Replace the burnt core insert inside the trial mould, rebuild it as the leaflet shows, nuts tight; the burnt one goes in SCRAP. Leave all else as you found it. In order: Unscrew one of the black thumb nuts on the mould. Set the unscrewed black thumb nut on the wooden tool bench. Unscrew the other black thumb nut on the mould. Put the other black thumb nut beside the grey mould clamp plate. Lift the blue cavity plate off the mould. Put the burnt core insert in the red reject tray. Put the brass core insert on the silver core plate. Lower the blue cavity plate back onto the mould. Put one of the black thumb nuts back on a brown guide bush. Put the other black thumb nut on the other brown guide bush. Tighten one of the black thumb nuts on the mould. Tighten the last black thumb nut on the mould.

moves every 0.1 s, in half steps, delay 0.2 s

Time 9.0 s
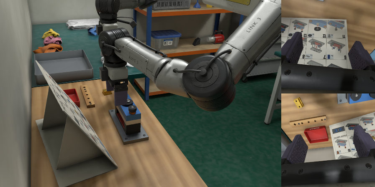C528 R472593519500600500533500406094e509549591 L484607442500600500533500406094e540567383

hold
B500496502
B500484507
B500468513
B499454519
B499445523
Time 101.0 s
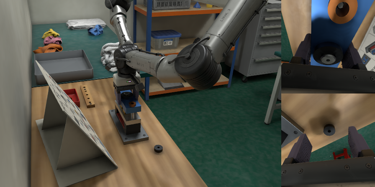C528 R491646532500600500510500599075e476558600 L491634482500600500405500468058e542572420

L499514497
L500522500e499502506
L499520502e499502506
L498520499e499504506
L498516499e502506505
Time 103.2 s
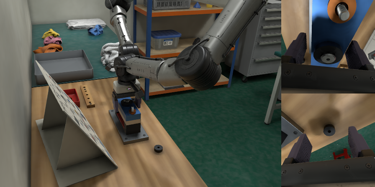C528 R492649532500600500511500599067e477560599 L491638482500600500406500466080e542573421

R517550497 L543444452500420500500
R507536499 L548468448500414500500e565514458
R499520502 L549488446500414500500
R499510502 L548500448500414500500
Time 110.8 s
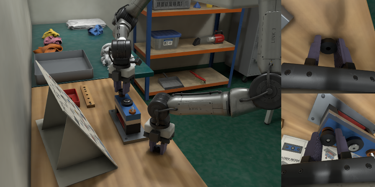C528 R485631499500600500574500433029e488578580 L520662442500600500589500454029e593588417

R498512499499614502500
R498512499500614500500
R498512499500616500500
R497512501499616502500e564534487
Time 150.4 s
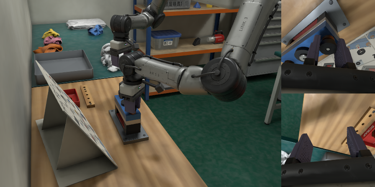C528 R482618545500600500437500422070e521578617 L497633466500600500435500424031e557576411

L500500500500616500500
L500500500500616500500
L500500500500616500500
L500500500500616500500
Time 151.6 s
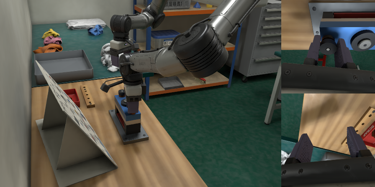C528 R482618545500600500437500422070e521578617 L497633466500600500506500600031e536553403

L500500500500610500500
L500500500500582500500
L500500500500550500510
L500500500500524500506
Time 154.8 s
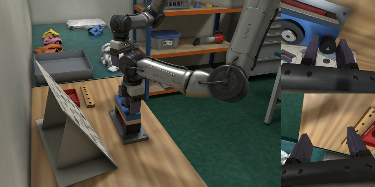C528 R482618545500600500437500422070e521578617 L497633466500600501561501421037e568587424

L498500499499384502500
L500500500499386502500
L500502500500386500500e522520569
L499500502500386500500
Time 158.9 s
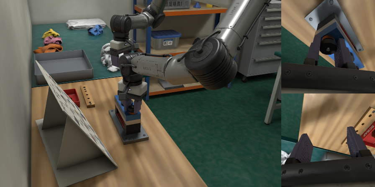C528 R482618545500600500437500422070e521577617 L497634466500600500423500564030e543560404

L500500500500614500500
L500500500500616500500
L500500500500616500500
L500500500500614500500
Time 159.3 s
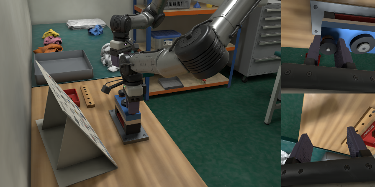C528 R482618545500600500437500422070e521577617 L497634466500600500496500600030e536553403

L500500500500610500500
L500500500500582500500
L500500500500550500510
L500500500500522500507
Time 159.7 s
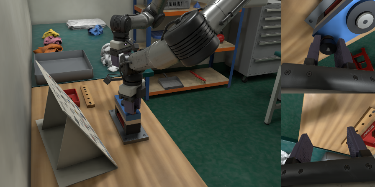C528 R482618545500600500437500422070e521577617 L497634466500600500569500573030e530546404

L500500500500508500500
hold
L500500500500492500500
L500498500500452500500
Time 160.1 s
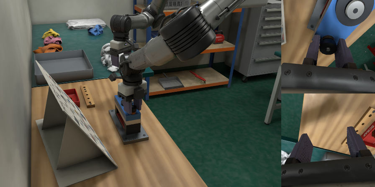C528 R482618545500600500437500422070e521577617 L497634465500600500579500561041e529545404

L500500500500410500500
L500500500500390500500
L500500500500386500500e529534496
L500500500500386500500
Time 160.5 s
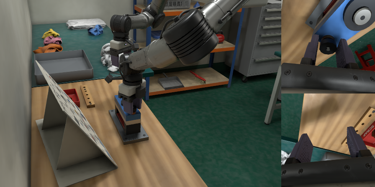C528 R482618545500600500437500422070e521577617 L497634466500600500547500588037e534550403

L500502500500384500500
L500502500500384500500
L500500500500384500500
L500500500497384501500
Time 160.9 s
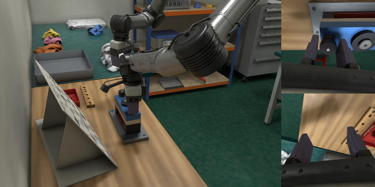C528 R482618545500600500437500422070e521578617 L497634466500600501466500594037e540557403

L500500500498386499500
L500500500500386500500
L500500500500384500500
L500502500500384500500
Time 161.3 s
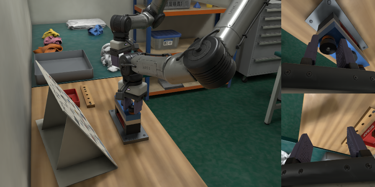C528 R482618545500600500437500422070e521578617 L497633466500600500407500538037e547566405

L499502502500386500500
L500500500500386500500e530534521
L500500500500384500500
L500500500498384499500
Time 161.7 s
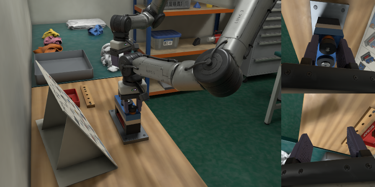C528 R482618545500600500437500422070e521578617 L496634466500600501410501457037e554574409

L502500501498386499500
L499500502499386502500
L500500500499386502500
L500500500500386500500
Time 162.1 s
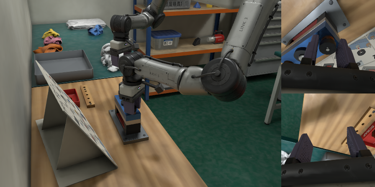C528 R482618545500600500437500422070e521578617 L497633466500600500472500404037e562581416

L499500502500386500500e529530545
L500502500500384500500
L500500500500384500500
L502500501500386500500
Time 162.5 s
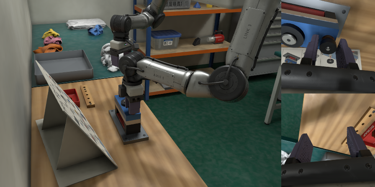C528 R482618545500600500437500422070e521578617 L496633466500600500552500415037e568588426

L499500502498386499500
L500500500498386499500e523520567
L500500500499386502500
L500500500499386502500
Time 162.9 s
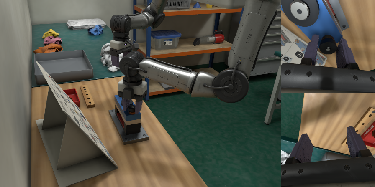C528 R482618545500600500437500422070e521578617 L497633466501600500598499482037e574594440

L499500502500384500500e515512579
L499500502500386500500
L498500499498392499483
L500500500498418499500
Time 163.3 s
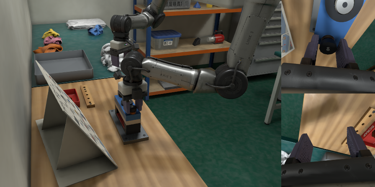C528 R482618545500600500437500422070e521578617 L497634466500600501579499561037e577596457

L499500502500450500500e501498534
L500500500499478502500
hold
hold
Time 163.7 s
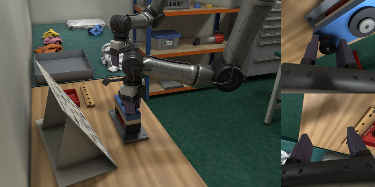C528 R482618545500600500437500422070e521578617 L497634466500600501538499592034e578596466

hold
hold
L498500499500544500500
L497500501500588500500e495502433
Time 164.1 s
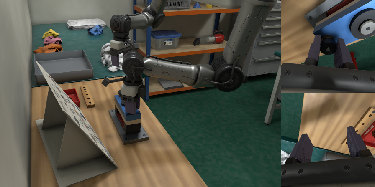C528 R482618545500600500437500422070e521578617 L497634466500600500537500593029e578596466

L497500501500608500500
L497500501500610500500
L497500501500612500500e486490420
L497500501500612500500
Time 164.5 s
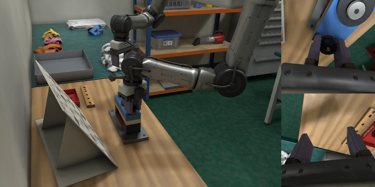C528 R482618545500600500437500422070e521578617 L497634465500600500588500547029e577596451

L499500502500610500500
L499500502500610500500e477480429
L499500502500610500500
L499500502500610500500
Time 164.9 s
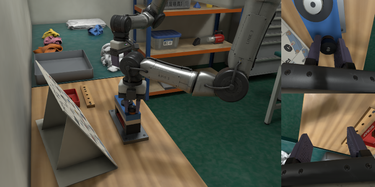C528 R482618545500600500437500422070e521578617 L497634465500600500595500470029e573592436

L500500500500610500500
L500500500500608500500
L500500500500608500500e466466446
L500500500500608500500
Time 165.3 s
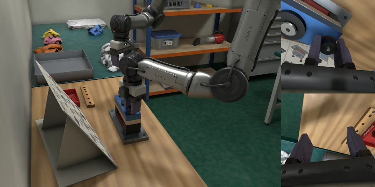C528 R482618545499600500437500422070e521578617 L497634466500600500545500411029e567587424

L500500500500610500500
L500500500500610500500
L500500500500608500500
L500500500500608500500
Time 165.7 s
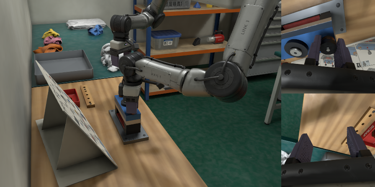C528 R482618545499600500437500422070e521578617 L497634466500600500468500405029e560580415

L500500500500610500500
L500500500500610500500
L500500500500608500500
L500500500500608500500
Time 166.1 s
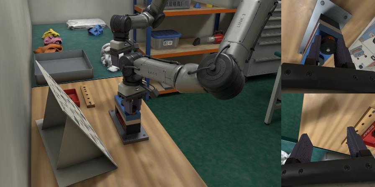C528 R482618545500600500437500422070e521578617 L497634466500600500410500456029e553573409

L500500500500608500500e463458480
L500500500500610500500
L500500500500610500500
L498500499500608500500
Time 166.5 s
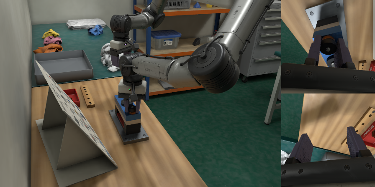C528 R482618545499600500437500422070e521578617 L497634466500600500405500533029e546564405

L498500499500608500500
L498500499500610500500
L498500499500610500500
L498500499500612500500
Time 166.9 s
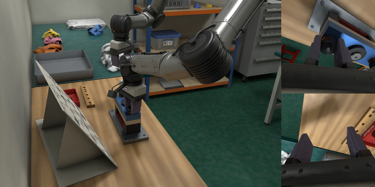C528 R482618545500600500437500422070e521578617 L497634466500600500456500590029e540557403

L498500499500612500500
L500500500500608500500
L501500498500570500500
L500498500500530500500
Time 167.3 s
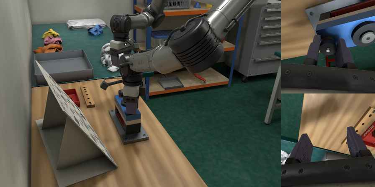C528 R482618545500600500437500422070e521578617 L497634466500600500530500595031e534550403

hold
hold
hold
hold
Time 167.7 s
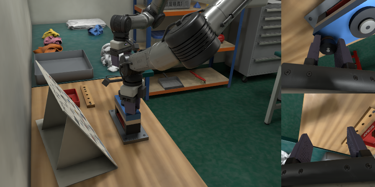C528 R482618545500600500437500422070e521578617 L497634466500600500543500590030e533549403

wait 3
L497496501500528500500
L497496501500552500500
L498498499500542500500
hold
L501498498
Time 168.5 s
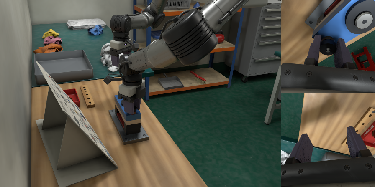C528 R482618545500600500437500422070e521578617 L496634466500600500562500579030e531547404

hold
L501498498500506500520
hold
hold
hold
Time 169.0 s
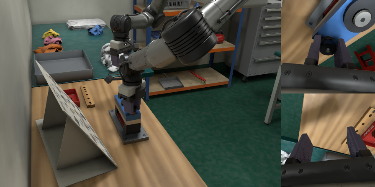C528 R482618545500600500437500422070e521578617 L496634466500600500563500578030e531546404

hold
L500498500500502500500
hold
hold
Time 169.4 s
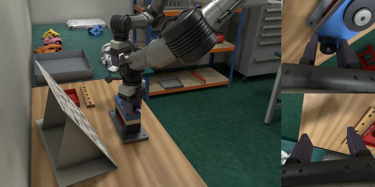C528 R482618545500600500437500422070e521578617 L496634465500600500564500577049e531546404

L500498500
L500480500
L503460495500496500520
L510454476500476500500
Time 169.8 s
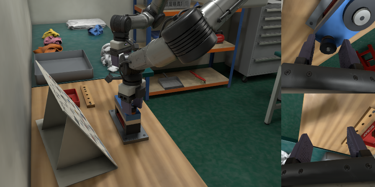C528 R482618545500600500437500422070e521578617 L497632466500600500564500577050e530545403

L523460453500454500500
L530468439500436500500
L532476433500426500500
L530482434500420500500
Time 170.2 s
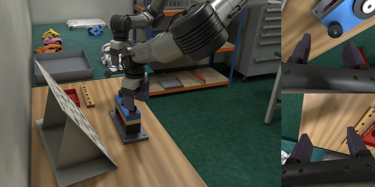C528 R482618545500600500437499422070e521578617 L500623457500600500540500592070e537541394

L532484433501418498500
L532486429501418498500
L533488427498422499500
L529490436498438499500
